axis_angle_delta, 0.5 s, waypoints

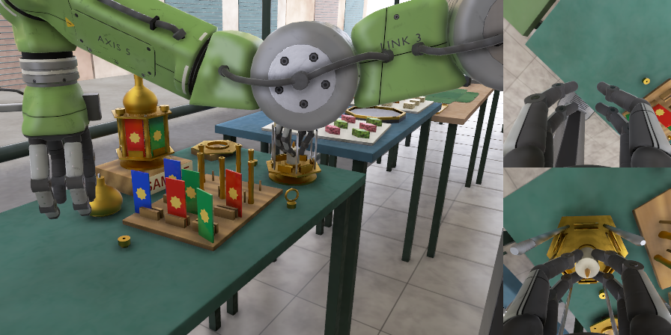R 391 -461 81, 0 0 -100, 61 79 0, 11, tips 19 -13 146, 18 14 146, -18 14 146, -18 -13 146. L 508 232 202, 0 -1 -100, 54 -84 1, 28, tips 18 22 147, 18 -22 146, -18 -22 146, -18 22 146. Base. Camera 125 612 422, 32 -88 -34, -94 -34 0

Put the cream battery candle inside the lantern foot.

right position: 0.0 0.0 0.0; gripper: 1.8; thumb: 0.0 -0.3 0.0; index: 0.0 0.3 0.1; middle: 0.0 0.3 0.0; ring: 0.0 -0.4 0.1
left rotation: -1.00 0.06 0.03 0.1; gripper: 2.8; thumb: 0.0 0.0 0.0; index: 0.0 0.0 0.0; middle: 0.0 0.0 0.0; ring: 0.0 0.0 0.0
